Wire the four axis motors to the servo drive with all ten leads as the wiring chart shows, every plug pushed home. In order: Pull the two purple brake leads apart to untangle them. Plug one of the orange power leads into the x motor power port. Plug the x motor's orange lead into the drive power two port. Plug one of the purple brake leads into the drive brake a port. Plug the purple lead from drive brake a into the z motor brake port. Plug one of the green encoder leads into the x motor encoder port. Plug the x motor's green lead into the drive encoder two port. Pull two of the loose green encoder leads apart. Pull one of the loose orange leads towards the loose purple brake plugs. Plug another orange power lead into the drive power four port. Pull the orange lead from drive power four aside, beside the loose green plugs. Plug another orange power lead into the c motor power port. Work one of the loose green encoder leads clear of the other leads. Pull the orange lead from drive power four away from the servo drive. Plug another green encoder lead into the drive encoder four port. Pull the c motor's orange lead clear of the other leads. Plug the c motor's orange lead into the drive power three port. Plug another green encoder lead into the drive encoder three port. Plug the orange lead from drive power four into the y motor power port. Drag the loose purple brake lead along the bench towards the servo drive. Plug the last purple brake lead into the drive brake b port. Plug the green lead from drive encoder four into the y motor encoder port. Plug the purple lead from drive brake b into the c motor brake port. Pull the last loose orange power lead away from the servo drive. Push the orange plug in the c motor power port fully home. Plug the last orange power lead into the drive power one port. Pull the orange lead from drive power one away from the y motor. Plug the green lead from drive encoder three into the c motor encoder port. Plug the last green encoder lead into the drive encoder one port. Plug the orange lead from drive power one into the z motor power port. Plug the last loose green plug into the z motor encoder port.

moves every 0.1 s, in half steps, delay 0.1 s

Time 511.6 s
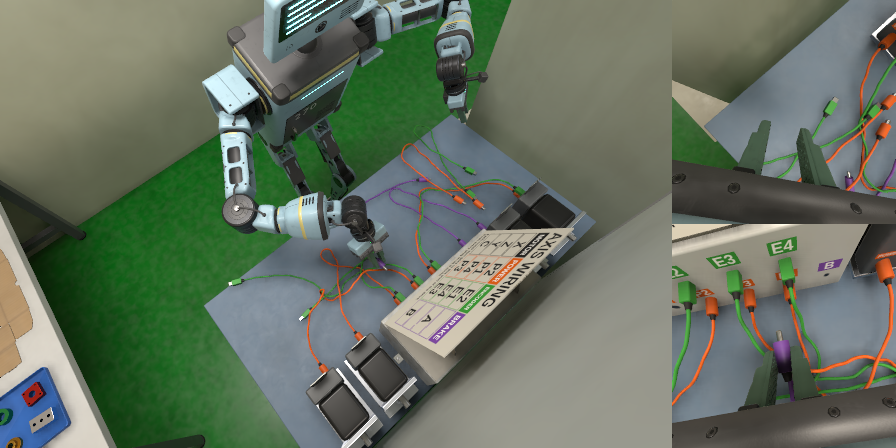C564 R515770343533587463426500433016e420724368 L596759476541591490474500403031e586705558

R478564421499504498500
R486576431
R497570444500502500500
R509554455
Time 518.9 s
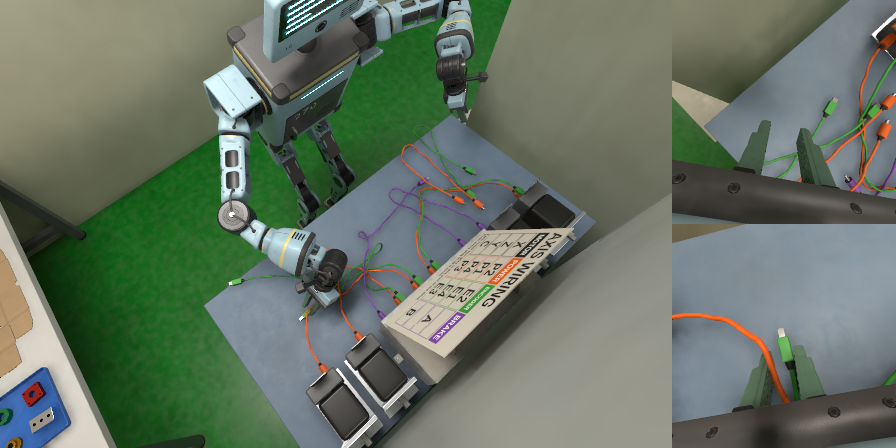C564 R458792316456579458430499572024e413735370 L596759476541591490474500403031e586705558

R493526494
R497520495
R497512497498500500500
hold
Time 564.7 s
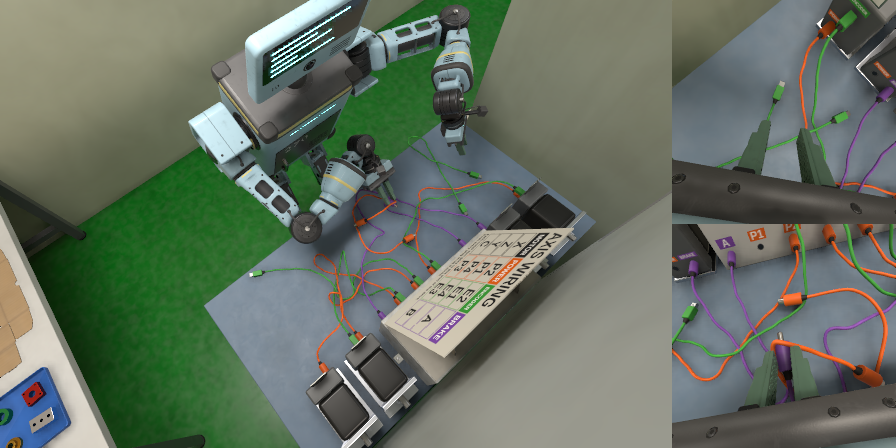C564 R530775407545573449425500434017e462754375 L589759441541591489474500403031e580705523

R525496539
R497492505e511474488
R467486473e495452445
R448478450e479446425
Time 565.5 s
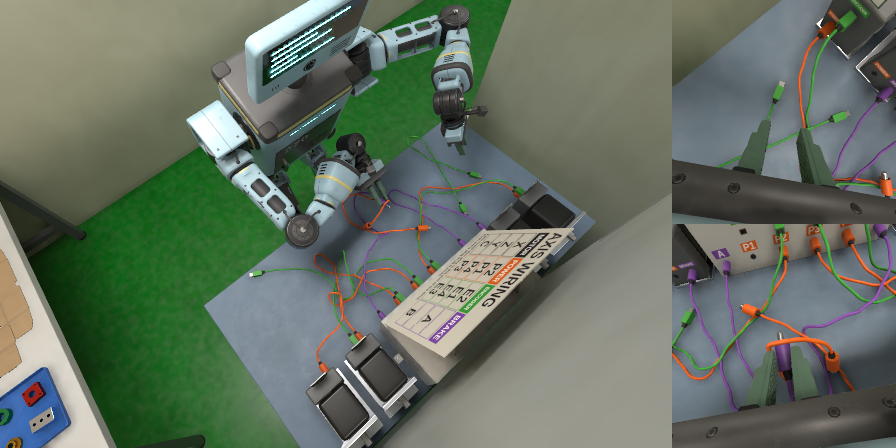C564 R517768397546573449426500433017e456739357 L589759441541591489474500403031e580705523

R439476438e447416429
R437476439e440412436
R437478439e428436443
R437478439e417462451
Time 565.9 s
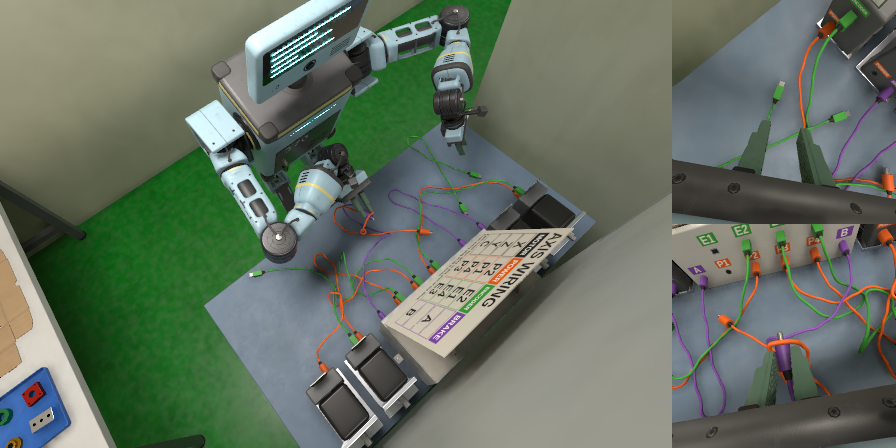C564 R504763383546573449425500433017e443722343 L589759441541591489474500403031e580705523

R439478440e410476457
R445480437e405482466
R456488436e404484472
R471502425e404488480
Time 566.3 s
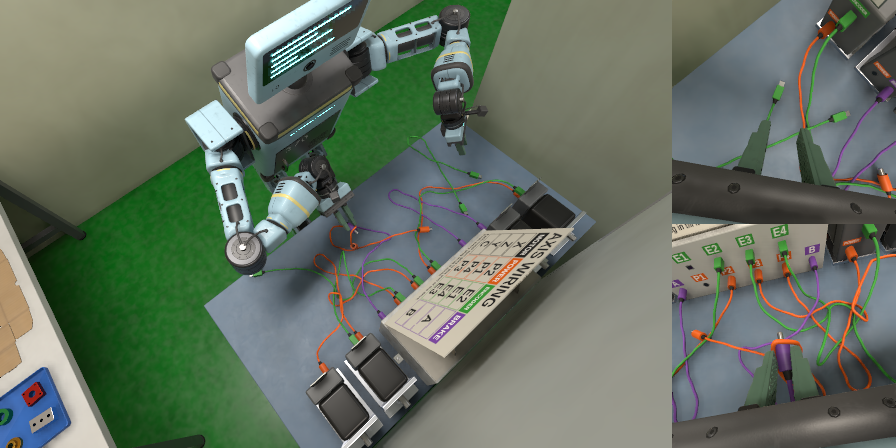C564 R492760370545573449425500433017e422718335 L589759441541591489474500403031e580705523

R482514415e404494487
R479518402e395496493
R471516394e388496501
R463514390e388496510
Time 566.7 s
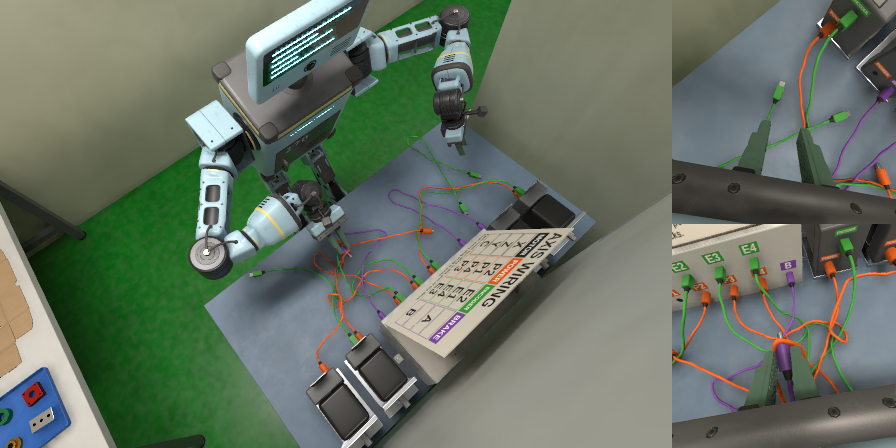C564 R488763352545573449425500434017e405717333 L589759441541591489474500403031e580706523

R459514389e397492516
R457514389e411490519
R457514389
R457514389
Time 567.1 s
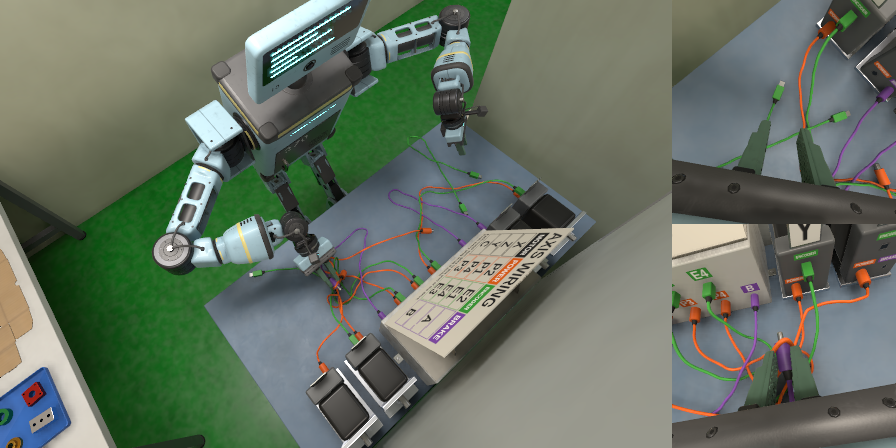C564 R480766328545573449425500434017e383715336 L589759441541591489474500403031e580705523

R457512389
R457516391498502500500
R456520394e472494512
R451532399
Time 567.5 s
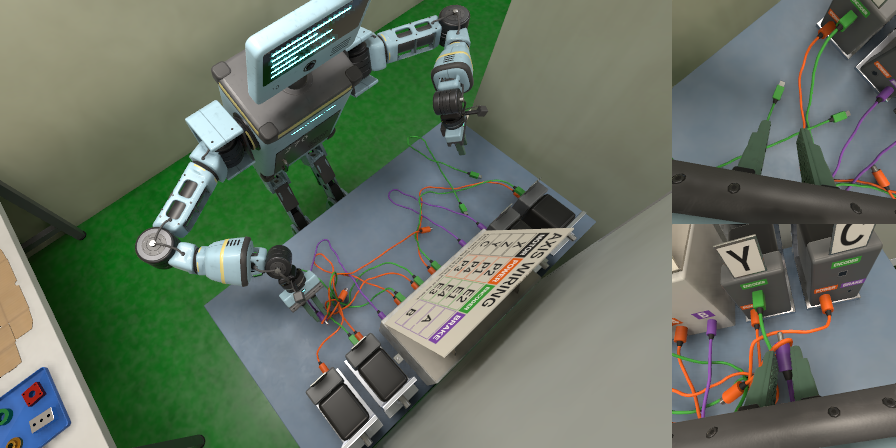C564 R469770301545573449425500434017e370715341 L589759441541591489474500403031e580705523

R447540405
R447552413
R454554419
R472552431
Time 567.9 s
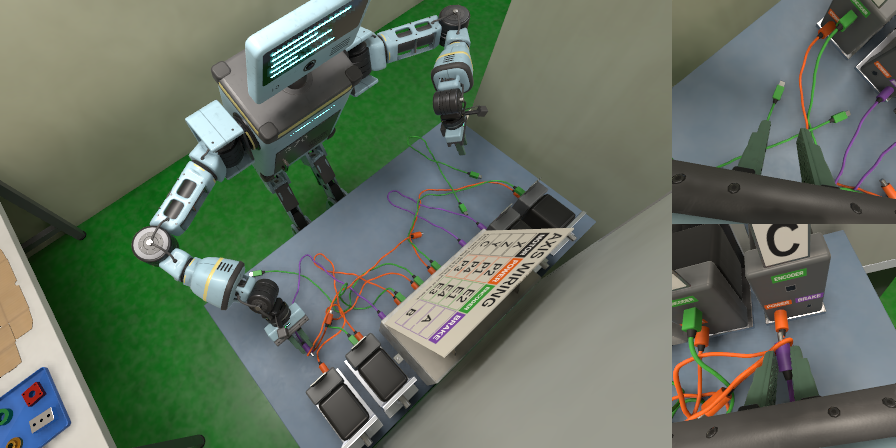C564 R459781281545573449425500434017e368717342 L589759441541591489474500403031e580705523

R491544446
R503530464
R509516480
R506508493
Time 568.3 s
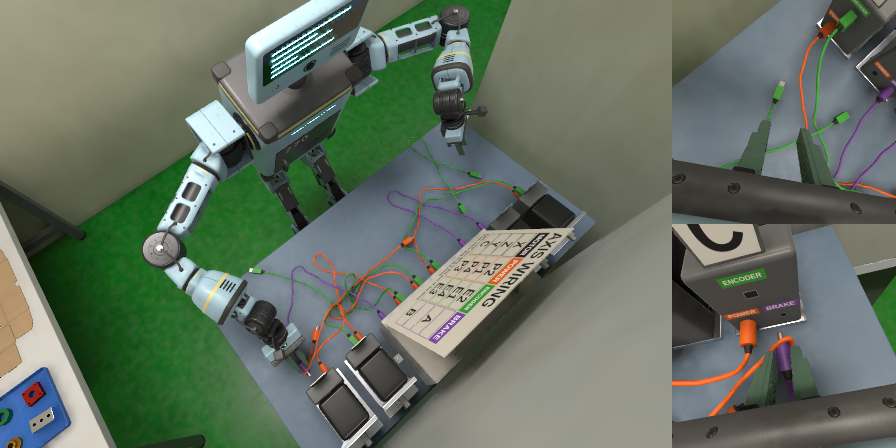C564 R458788273545573449425500434017e372719340 L589759441541591489474500403031e580705523

R502504499
hold
hold
hold
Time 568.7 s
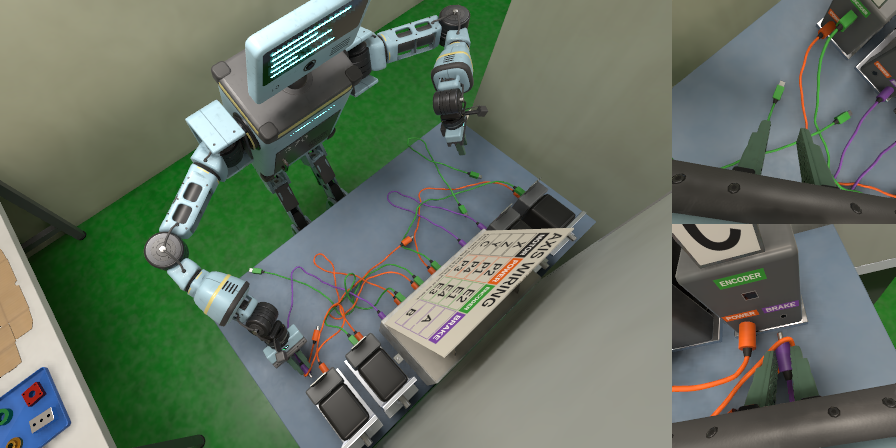C564 R459788272545573448425500434017e373720339 L589759441541591489474500403031e580705523

hold
hold
hold
hold
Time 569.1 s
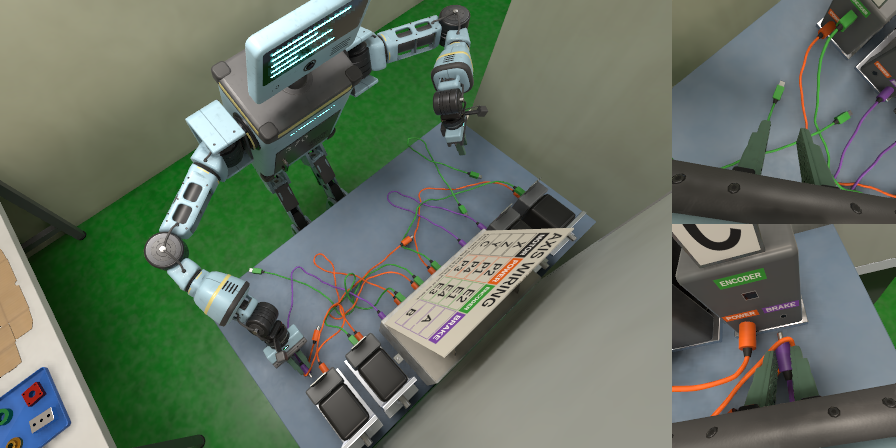C564 R459788272545573448425500434017e373720339 L589759441541591489474500403031e580705523

hold
R495500503503500505500
R492502508510500511500e507484496
R486504515518500517500
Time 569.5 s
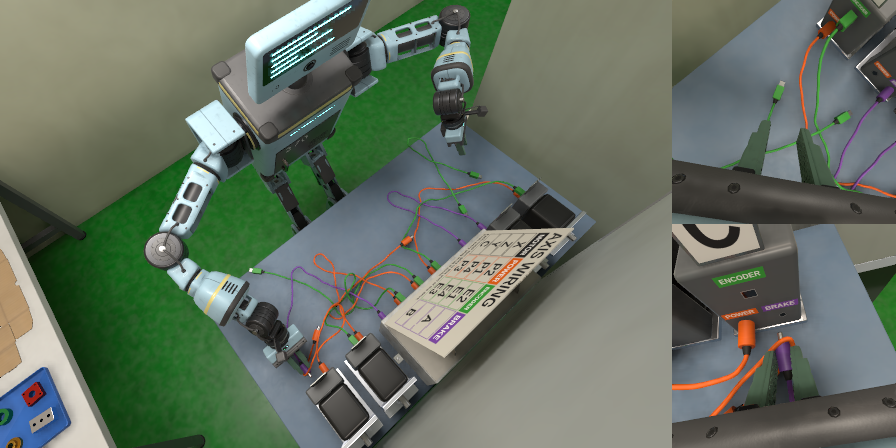C564 R458789273542576451425499434017e374719339 L589759441541591489474500403031e580705523

R483504520525500523500
R477506525530500528500
R479504528532500529500
R476504529532500529500
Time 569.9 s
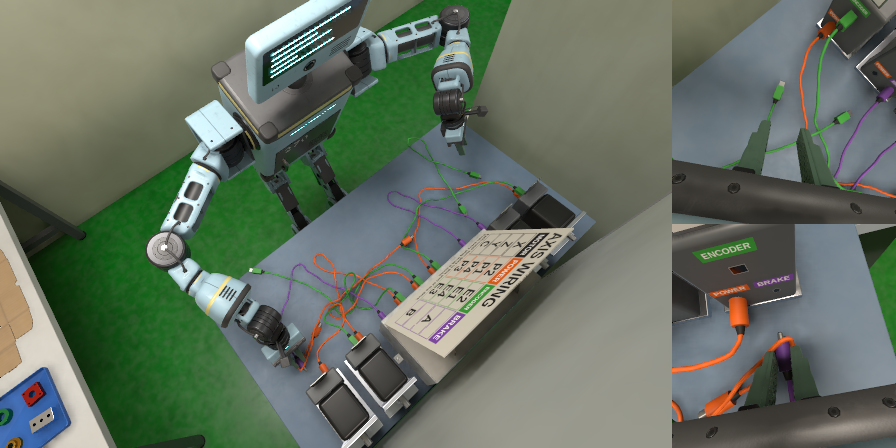C564 R453790278526591469425499434017e378716337 L589759441541591489474500403031e580705523

R476502529532500529500
R477500527529500526500
R482496524523500522500
R486490517515500514500
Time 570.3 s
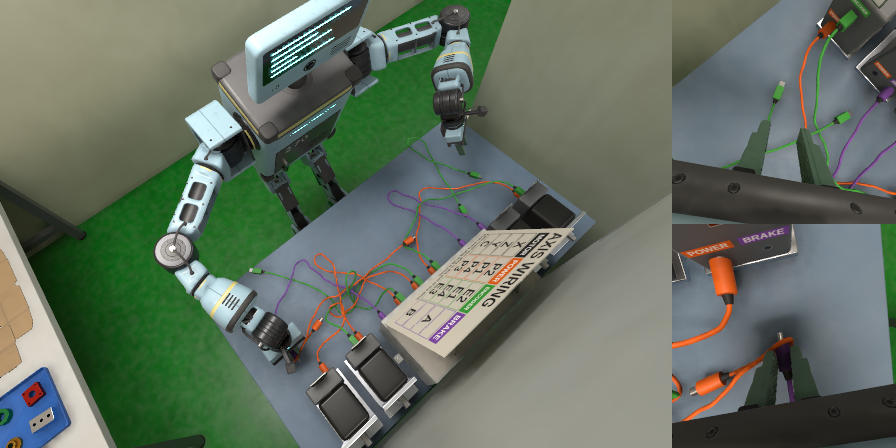C564 R449790284509599487425498434017e383715336 L589759441541591489474500403031e580705523

R491486510
R499486498491500494500
R509488488482500483500e467492508
R515490481473500477500e462494511
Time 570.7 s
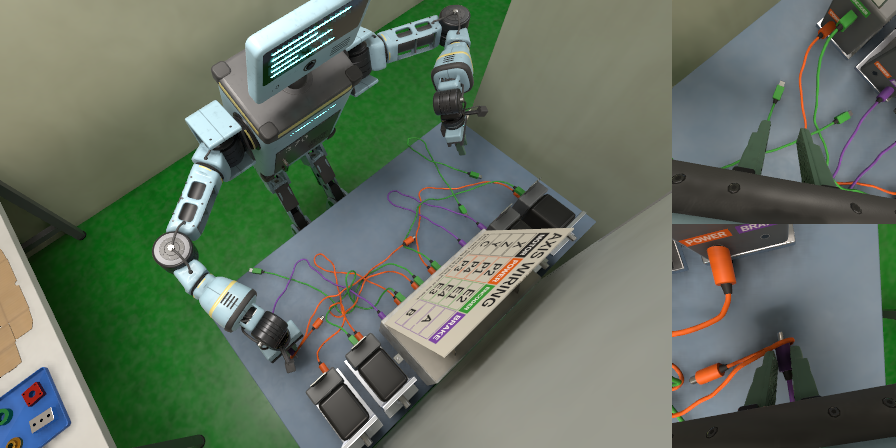C564 R448787284511598485425498433017e381713336 L589759441541591489474500403031e580705523

R518492476469500474500
R521492474468500471500
R520496476468500471500
R520496476473498475500
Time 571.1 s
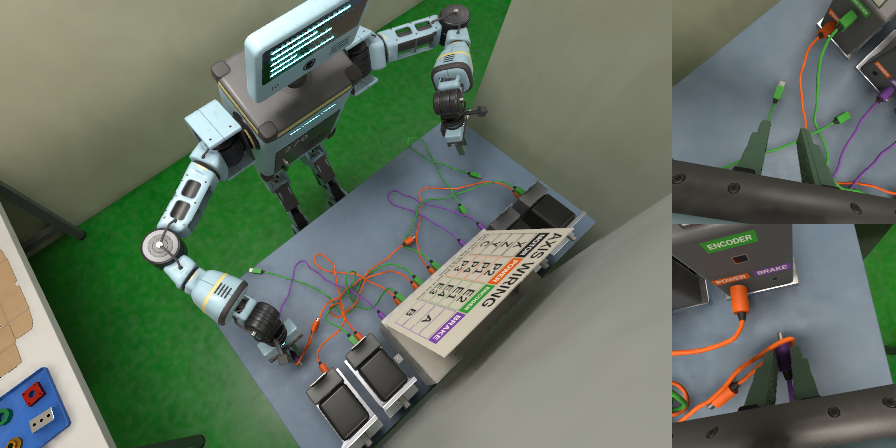C564 R453785279530588463425498434017e373714339 L589759441541591489474500403031e580705523

R521502474480498481500
R521510474488500491500
R520516476495502497500
R514514483
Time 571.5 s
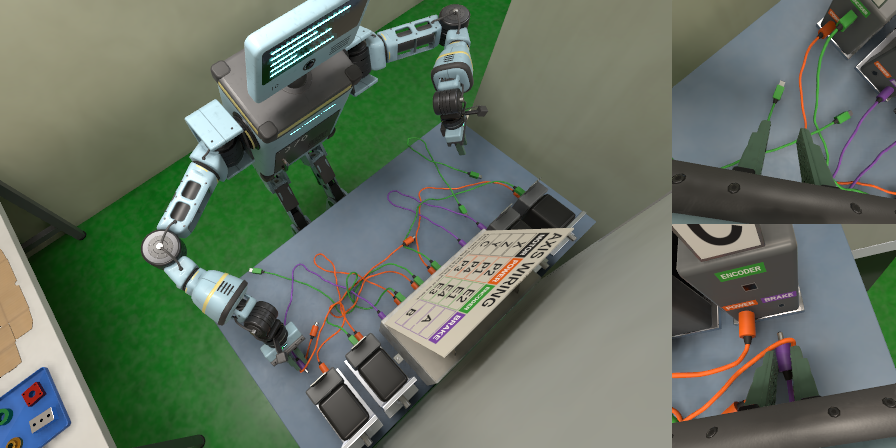C564 R457787274538581455425499434017e375717339 L589759441541591489474500403031e580705523

R507510487
hold
hold
hold
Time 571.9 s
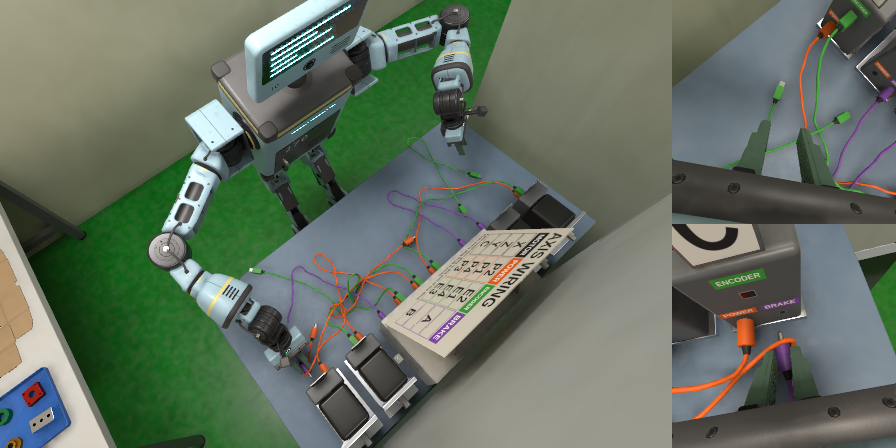C564 R458788273538581455425499434017e377718338 L589759441541591489474500403031e580705523

R495500503502494500500
R492498508503486503500
R484494517505476505500
R480490524508468510500
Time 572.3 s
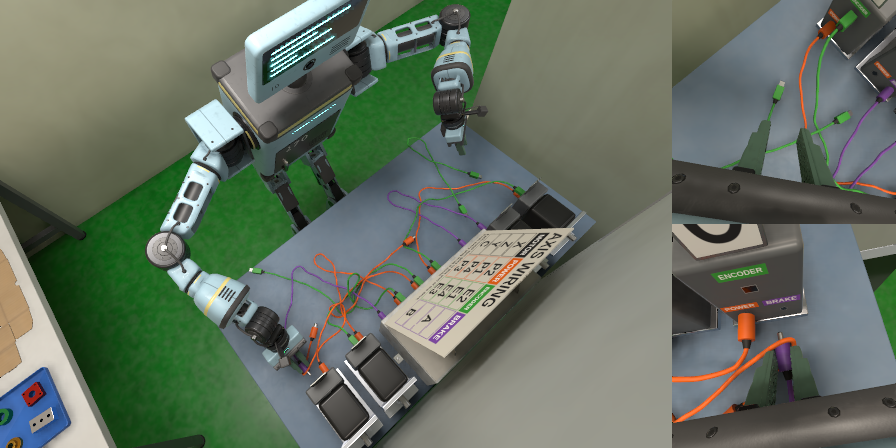C564 R457788274540582459430499428017e376717338 L589759441541591489474500403031e580705523

R479490528509460513500
R479490526509454513500
R483492520509450515500e502490499
R488494516506446518500
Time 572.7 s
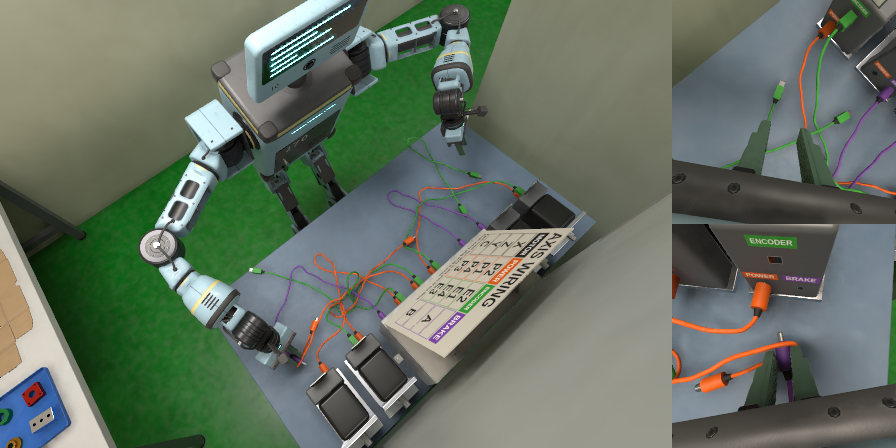C564 R452786280542589481460499408017e373715339 L589759441541591489474500403031e580705523

R492496515505442520500
R493498513503440519500
R489498510502440519500
R489496510499440520500
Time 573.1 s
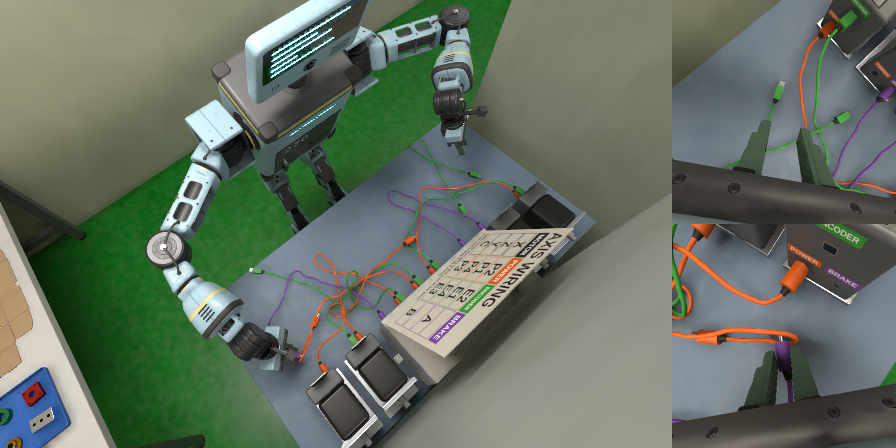C564 R450785282535594498498499400017e378715337 L589759441541591489474500403031e580705523

R489494510497442520500e533490490
R488494507495444519500e529488493
R485496502494454515500e520492495
R484496496495466511500
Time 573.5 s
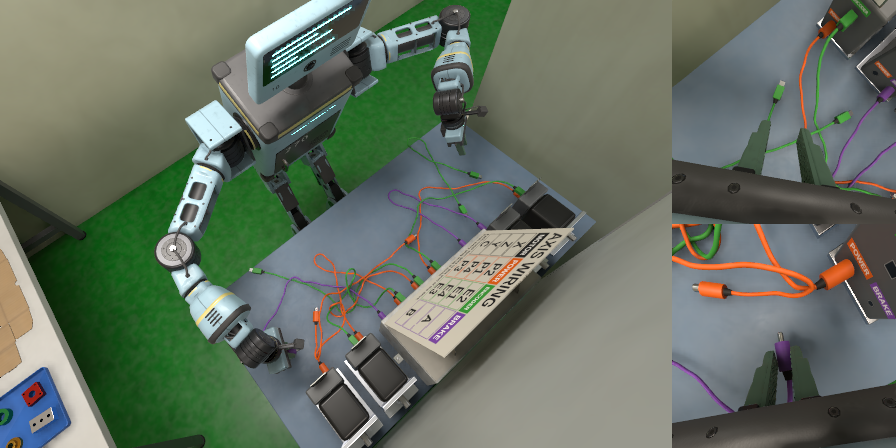C564 R447784284519598508543499410017e385714335 L589759441541591489474500403031e580705523

R482496491497480505500
R480494489
R478494488
R482496487500500502500
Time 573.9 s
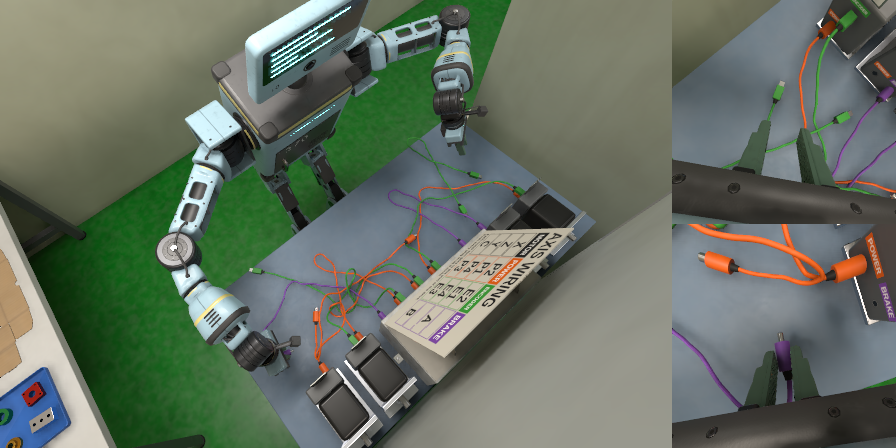C564 R443783282516598508551499414017e385713335 L589759441541591489474500403031e580705523

R486498490
R491498494
hold
hold
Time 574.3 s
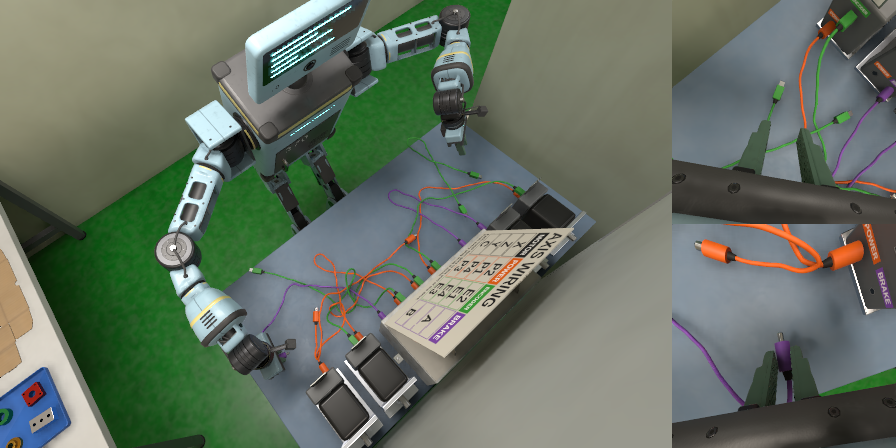C564 R441782280515599508551499414017e385713335 L589759441541591489474500403031e580705523

hold
R504500499501508496500
R508500500503518495500
R512502501505532489500
R518504500506546485500
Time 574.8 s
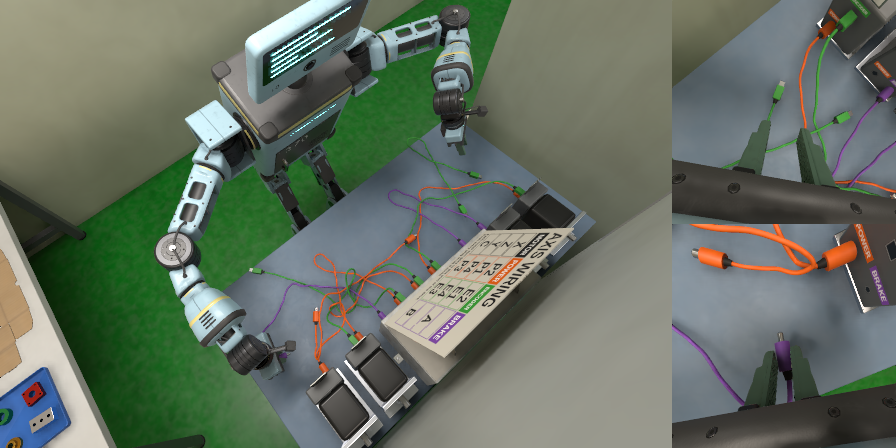C564 R442782280517598508545499411017e385714335 L589759441541591489474500403031e580705523

R521504499504554483500
R521502497503554480500e471500507
R517502496501556480500e464498512
R516500494499556479500e464500512
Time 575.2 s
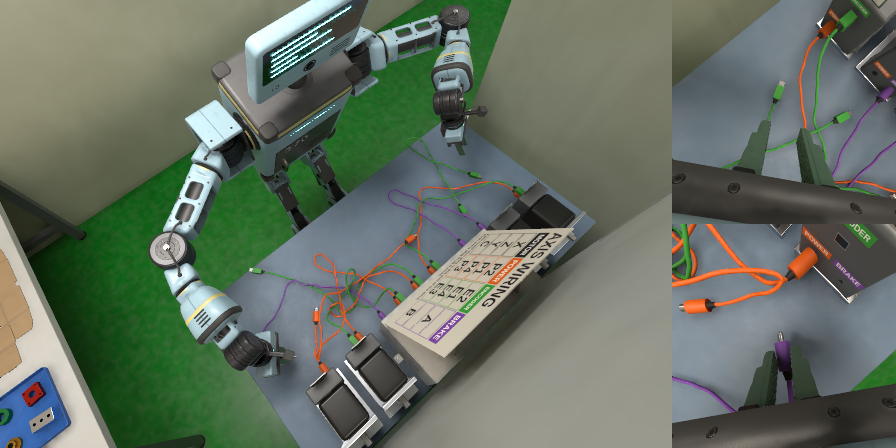C564 R447783280533594500503499400017e377715337 L589759441541591489474500403031e580705523

R514500493497556479500e464498514
R512502495497556481500
R514500493494556482500
R516502494492556482500
